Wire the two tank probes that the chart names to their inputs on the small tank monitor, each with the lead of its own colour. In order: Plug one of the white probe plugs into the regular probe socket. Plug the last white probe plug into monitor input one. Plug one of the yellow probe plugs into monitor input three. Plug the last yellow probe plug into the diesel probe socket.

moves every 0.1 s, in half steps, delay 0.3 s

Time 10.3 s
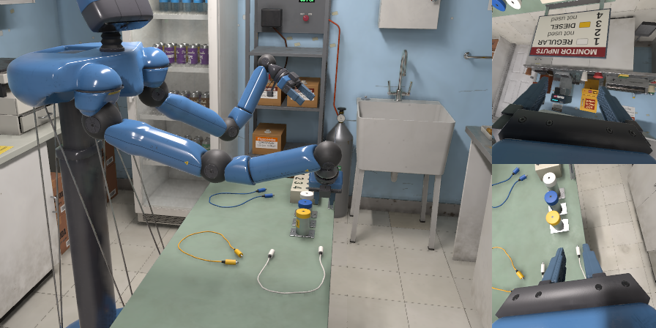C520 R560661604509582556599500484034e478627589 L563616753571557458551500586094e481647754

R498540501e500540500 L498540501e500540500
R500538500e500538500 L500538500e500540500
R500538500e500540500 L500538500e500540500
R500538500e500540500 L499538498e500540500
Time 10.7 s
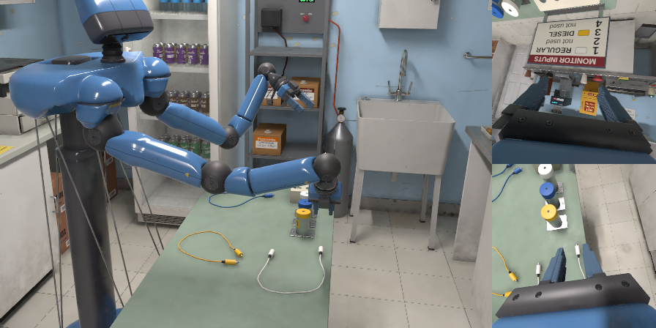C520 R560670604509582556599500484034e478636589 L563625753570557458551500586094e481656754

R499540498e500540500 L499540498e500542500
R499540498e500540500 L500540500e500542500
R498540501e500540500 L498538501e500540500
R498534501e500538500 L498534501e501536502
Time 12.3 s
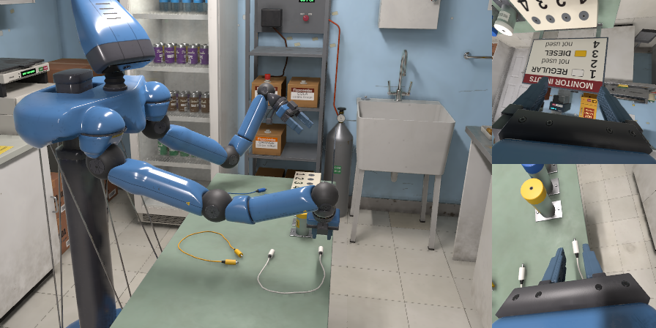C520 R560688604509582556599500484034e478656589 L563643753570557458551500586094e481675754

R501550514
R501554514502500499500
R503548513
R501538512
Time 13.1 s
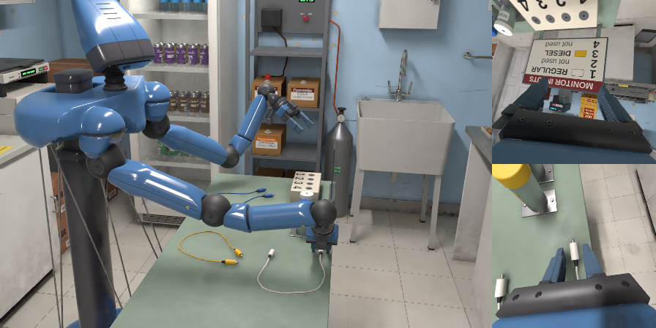C520 R560704608509582557599500484034e477661591 L563643753570557458551500586094e481675754

hold
R498506501500500500466
hold
hold
hold
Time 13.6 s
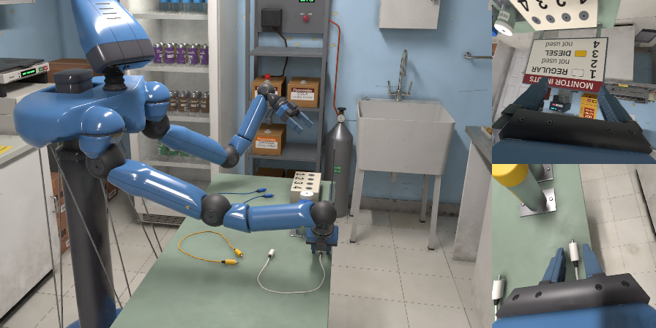C520 R560704608509582557599500484034e477661591 L563643753571557458551500586094e481675754

hold
hold
hold
hold
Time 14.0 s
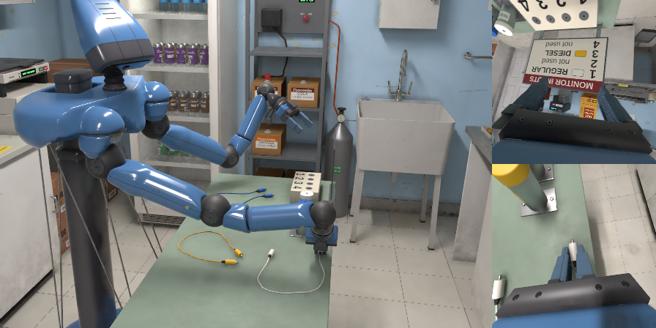C520 R560704608509582557599500484015e477662591 L562643753571557458551500586094e481675754

R501504502 L502498499
R501496502e500494503 L502492499e500492500
R501484502e501480502 L503480500e500480500
R500468500e500466500 L500468500e500468500
R499454498e500458500 L497456500e500460500
R497446500e500456500 L497448500e503452500
R498446501e500456500 L498448501e503452500
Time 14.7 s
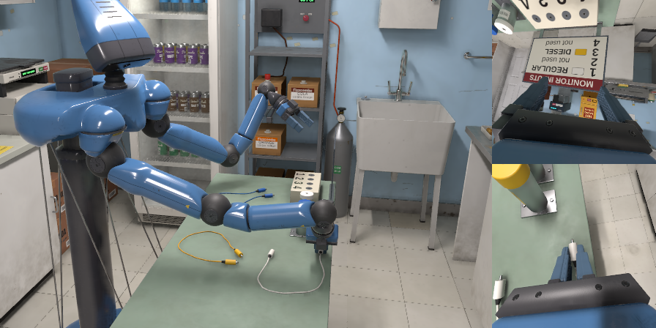C520 R561702608509582557599500484015e477658591 L563640753570557458551500586094e481670754

R500452500e501456502 L500452500e501454502
R500456500e500456500 L500456500e500458500
R500460500e500458500 L500458500e499460498
R500460500e500458500 L498458501e500460500
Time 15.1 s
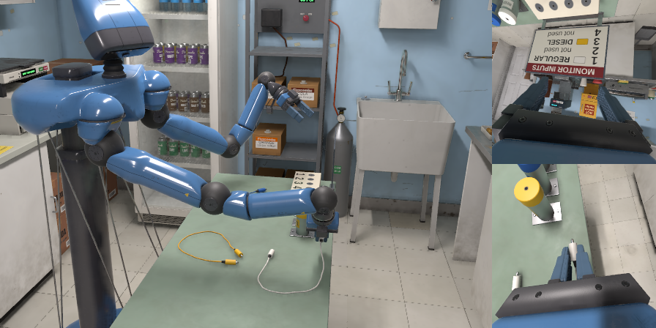C520 R560690608509582557599500484015e477648591 L563629753571557458551500586094e482660754

R500458500e500460500 L498460501e500460500
R500458500e500460500 L500460500e500462500
R500460500e500462500 L500460500e500462500
R499462498e500462500 L499460498e500462500
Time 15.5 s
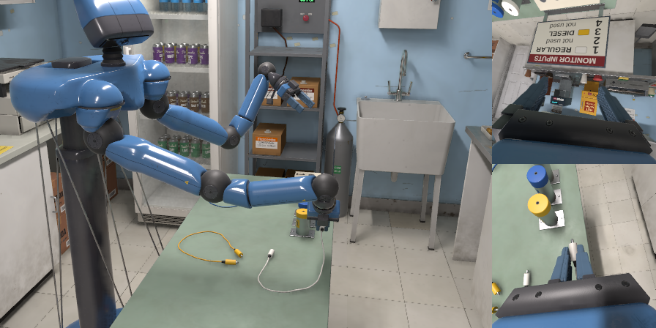C520 R560681608509582557599500484015e477638591 L563619753571557458551500586094e482650755

R499460498e500462500 L499460498e499462498
R498462501e500460500 L500462500e499464498
R498462501e500460500 L498462501e499462498
R500462500e500460500 L498464501e499464498
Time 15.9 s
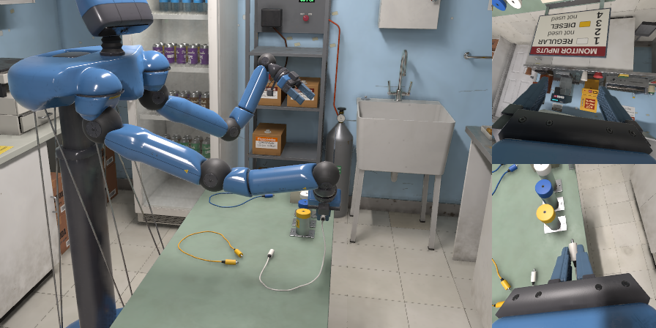C520 R560672608509582557599500484015e477630591 L563610753570557458551500586094e482642755

R500468500e500462500 L500470500e498468497
R500480500e500472500 L500480500e498478497
Re500488500
hold
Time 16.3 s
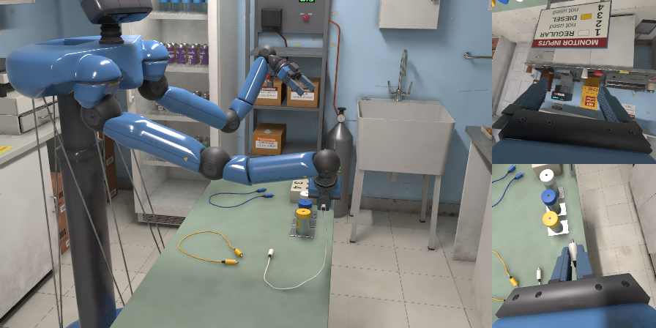C520 R560664608509582557599500484015e477621591 L563602753570557458551500586094e482633754

hold
hold
hold
R486498505499500498500
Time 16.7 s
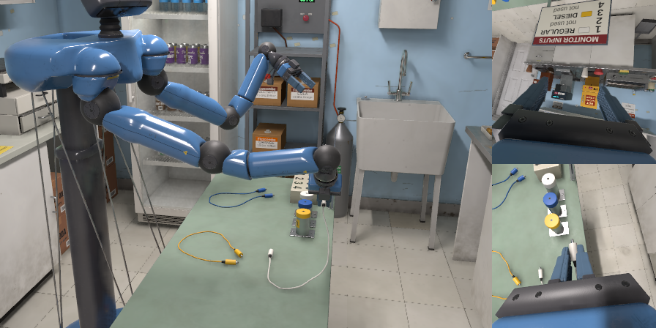C520 R560663608509582557599500484015e477620591 L563601753570557458551500586094e481632754

R473500511498500494500
R468502514494500482500
R470500513489498473500
R470500513487498470500
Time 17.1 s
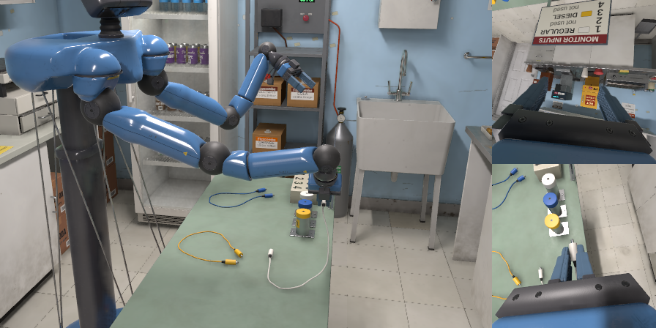C520 R559663609510582556599498484015e474627592 L563601753570557458551500586094e481632754

R469498516484498462500
R468500517479496453500
R457500523471494449500
R440500533465494451500
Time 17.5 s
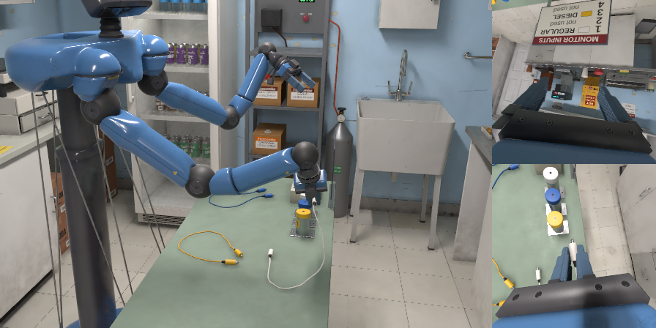C520 R552663612528583549596476486015e461647597 L563601753570557458551500586094e481632754

R432500552460492455500
R433500577455488461500
R445500595451482469500
R460502606448478472500
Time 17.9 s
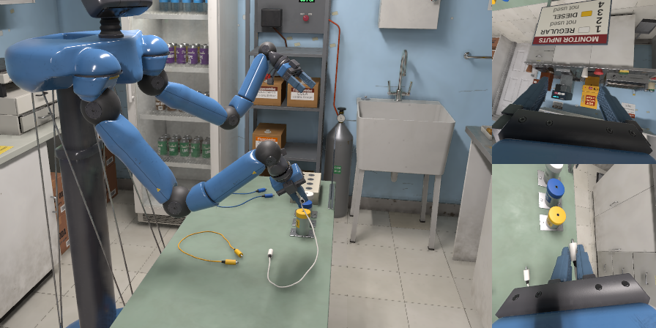C520 R541664618556577532581441500015e439666607 L563601753570557458551500586094e481632754

R477502608448478475500
R488502605447478477500
R504502603445478481500
R521502603444480483500
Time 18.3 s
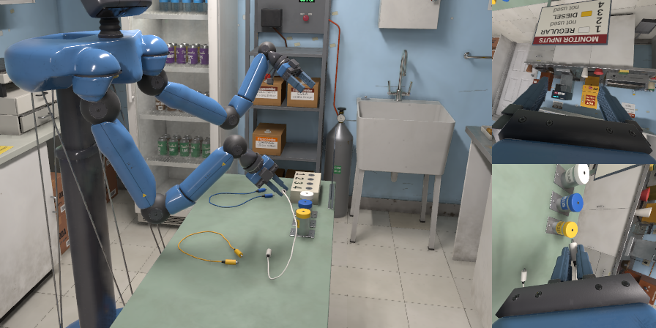C520 R530664640571569513562430536015e425672618 L563601753570557458551500586094e481632754

R543500593443484485500
R568498579441488489500
R573496560440490498500
R566498540439492509500
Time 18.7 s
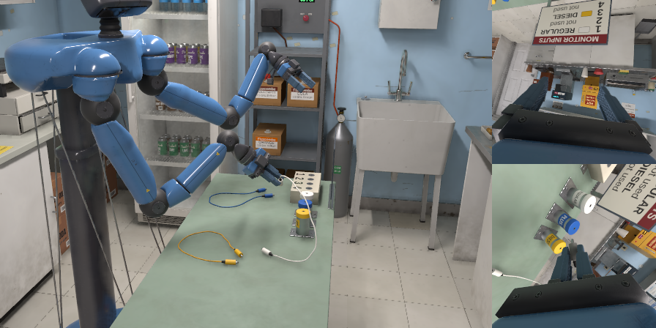C520 R532665663579561496544446572015e428668631 L563601753571557458551500586094e481632754

R563506530450494513500 L499498498
R566516530465498514500
R554524521479500511500
R529530508
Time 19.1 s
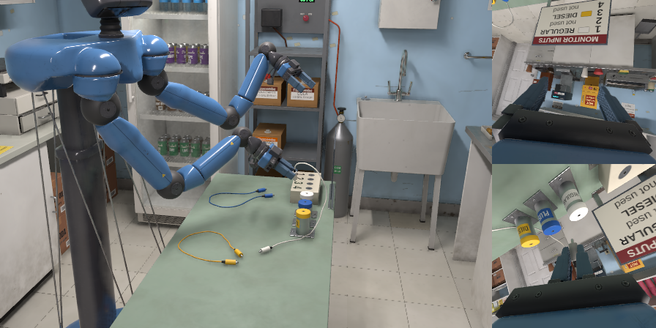C520 R547665676580555476538485591015e441655645 L563601753570557458551500586094e481632754

R509526498
R502510496
hold
hold
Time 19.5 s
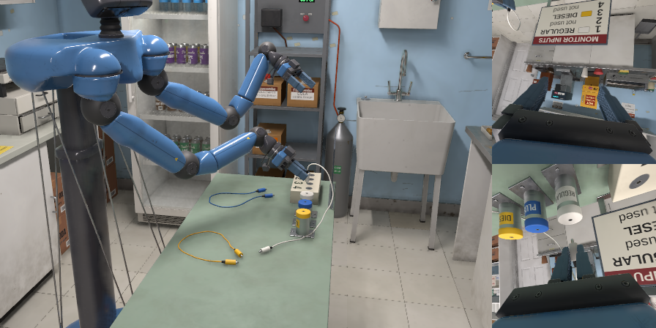C520 R556671680577556469538500593015e448647650 L563601753570557458551501586094e481632754

hold
hold
hold
hold
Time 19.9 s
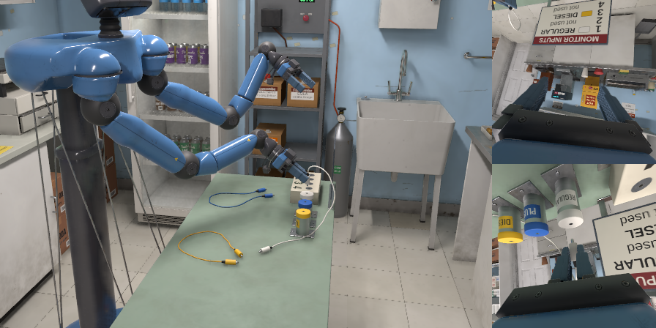C520 R557671680577556469538500593015e448647650 L563601753571557458551500586094e481632754

hold
hold
R499498498
hold
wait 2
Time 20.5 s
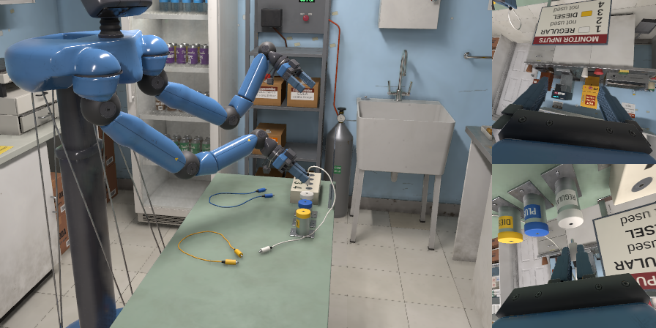C520 R557671680576556469538499592015e448647650 L563601753570557458551500586094e481632754

R500510500
R500522503
R500526503
R500526503
R498520501
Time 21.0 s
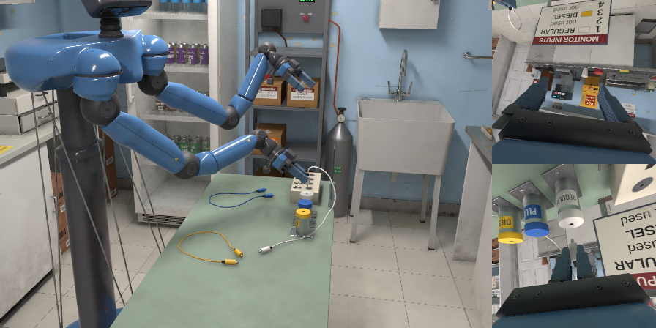C520 R557673680576556469538500592015e448647650 L563601753570557458551500586094e481632754

R498516501
R500514500501500502500
R500516500
R499522498501500504500
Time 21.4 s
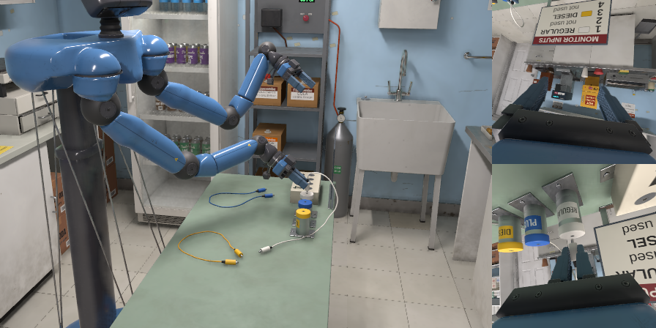C520 R557678680576556469538500592015e448647650 L563601753570557458551500586094e481632754

R497532500
R498538497500500507500
R498542497502500509500
R498542497
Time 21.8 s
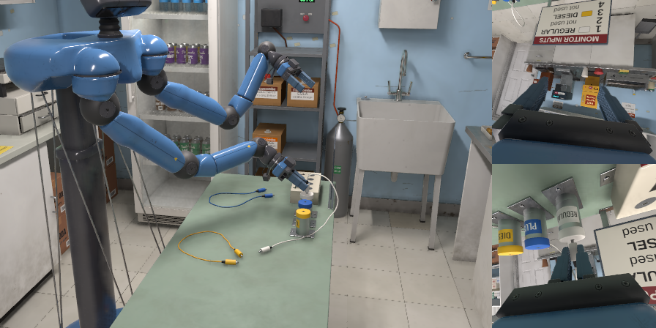C520 R557679680577556469538499592015e448647650 L562600753571557458551500586094e481632754

hold
hold
hold
R496542495
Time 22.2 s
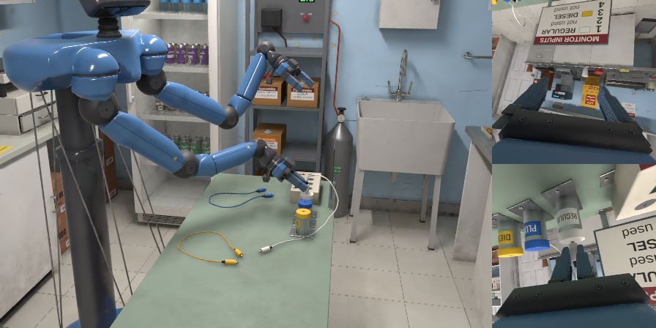C520 R556680680577555469538498592015e448647650 L562600752571557458551500586094e481632754

R496546495503498513500
R496548495
R496550495
hold
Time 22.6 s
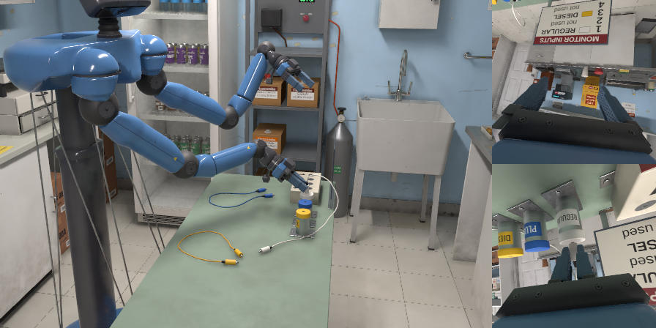C520 R557680680577556470538498593015e448647650 L562600752571557458551500586094e481632754

hold
R498522497499502508500
R500500497498502504500
R500496497
R500496497498500501500
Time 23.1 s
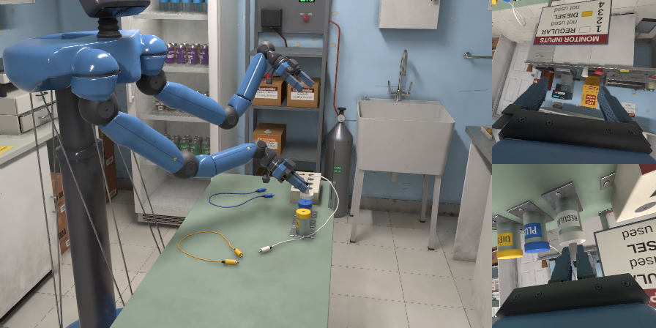C520 R557681680577556470538498593015e448647650 L562600752571557458551500586094e481632754

R499502498
R498508497500500500500
R498508497501500502500
hold
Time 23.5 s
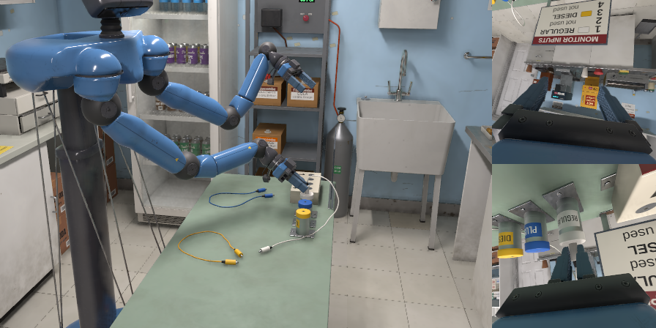C520 R557681681576557469538500593015e448647650 L563601753570557458551500586094e481632754

hold
hold
R499504498498500501519
R500500497
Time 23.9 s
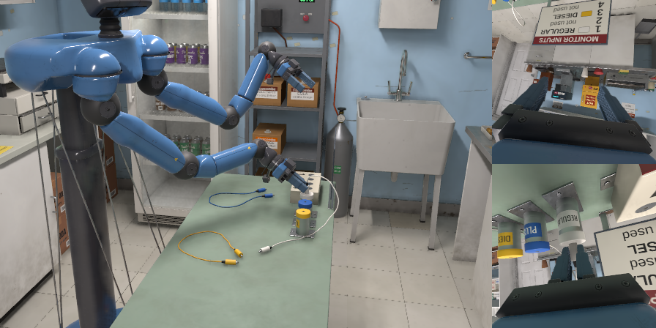C520 R557681680577556469538499593015e448647650 L563601753571557458551500586094e481632754

hold
hold
hold
R497498500
hold
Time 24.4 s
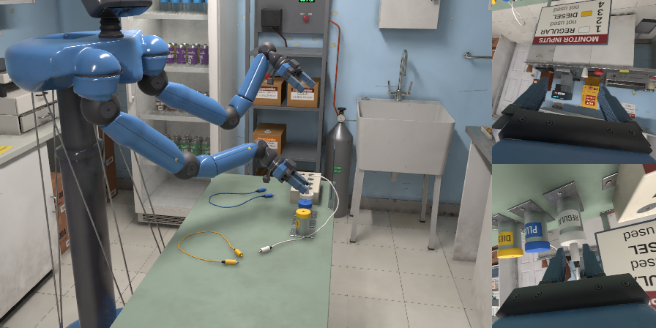C520 R557681680576557469538500593034e448647650 L563601753570557458551500586094e481632754

hold
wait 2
R486496505 L496508488500500500460
R470492508 L491518472500500500460
R447486490 L484532447498498501460
